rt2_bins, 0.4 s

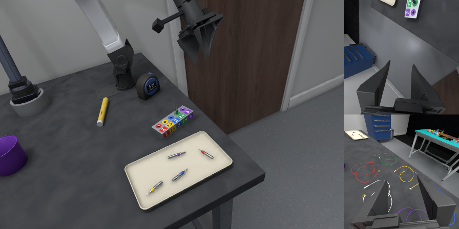R 360 -326 119, 72 60 -35, 69 -63 35, 75. L 243 492 109, 54 15 -82, -80 -21 -57, 55. Camera 745 207 372, -74 26 -62, 43 90 -13

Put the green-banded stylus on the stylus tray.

0 128 128 128 128 128 128 0 145 105 130 74 145 127 105
